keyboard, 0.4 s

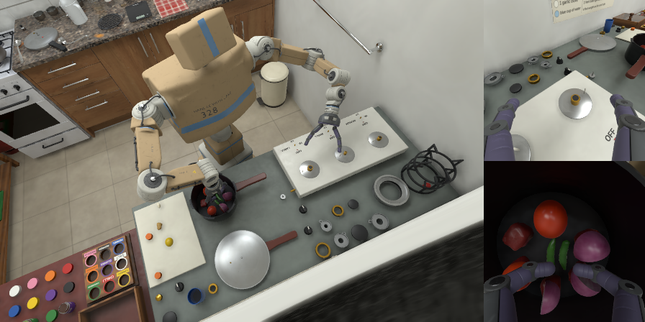R -210 1127 407, 0 100 0, 70 0 72, 22, tips 0 -20 130, 0 19 130. L 285 986 578, -25 53 -81, -95 0 30, 126, tips 0 75 146, 0 -74 147. Base. Camera 1970, -7 88 46, 100 8 0

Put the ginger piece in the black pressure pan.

R> a19 r71 s10 e2 x1
